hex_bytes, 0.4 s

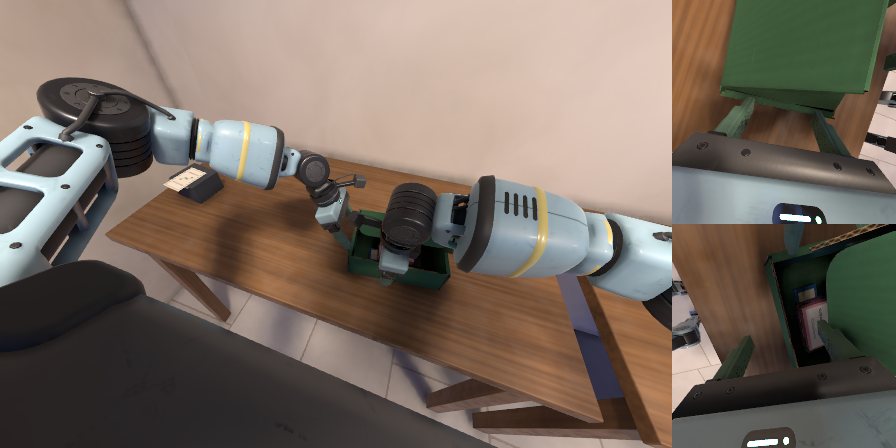R 117 440 284, 3 97 23, 22 -23 95, 89. L 38 458 387, 45 89 -10, -22 0 -98, 80. Base. Head 20 48. Camera 544, 0 74 67, 100 0 0

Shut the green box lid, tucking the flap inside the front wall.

80473F76C8AA8118092F2800800800800800800454800800800800800
